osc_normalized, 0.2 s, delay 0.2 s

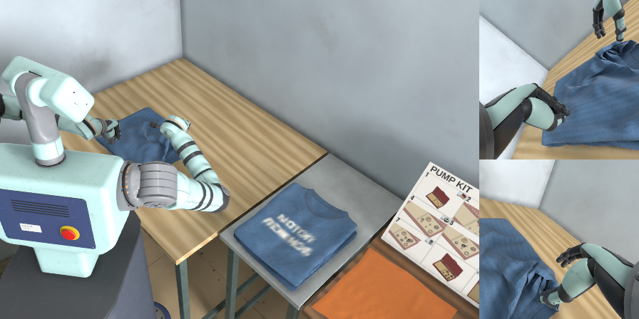R 574 -167 88, 24 25 -94, 92 -36 14, 60, tips 12 3 105, 18 76 106, 3 76 106. L 512 53 97, 21 -3 -98, -96 17 -21, 0, tips 11 -39 101, 20 -41 105, 2 -41 105. Base. Camera -647 -492 1174, 72 5 -69, 12 -99 5

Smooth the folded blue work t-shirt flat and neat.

[0.026, 0.020, -0.087, 0.008, -0.062, -0.014, -0.49, 0.000, 0.000, 0.000, 0.000, 0.000, 0.000, 0.000, 0.000, 0.000, 0.000, 0.000, 0.000, 0.000, 0.000, 0.000, 1.00, 0.000, 0.000, 0.000, 0.000, 0.000, 0.000, 0.000, 0.000, 0.000, 0.000, 0.000, 0.000]
